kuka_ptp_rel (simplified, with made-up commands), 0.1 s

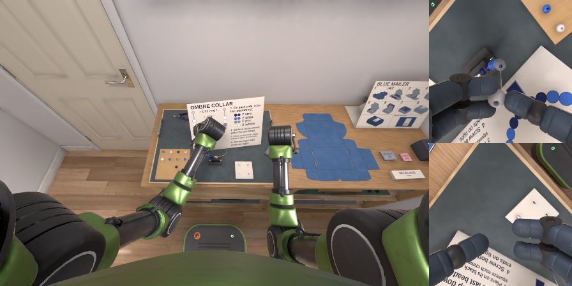R joints 1 -3 117 -25 -83 -143, 480 -274 1028, -1 0 -100, -74 67 0, 20, tips 0 -19 129, 12 18 131, -12 18 131. L joints -28 11 95 -37 -90 -116, 529 59 995, 0 0 -100, 75 67 0, 5, tips 0 11 128, 12 -11 130, -12 -11 130. Torso joints 780. Base. Camera 100 0 1769, 50 1 -87, 1 -100 0

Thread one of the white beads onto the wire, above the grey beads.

R: GRIP(20.3)
L: PTP_REL {A1 0.02, A2 -0.03, A3 -0.60, A4 -0.01, A5 0.52, A6 0.36}
L: GRIP(0.0)
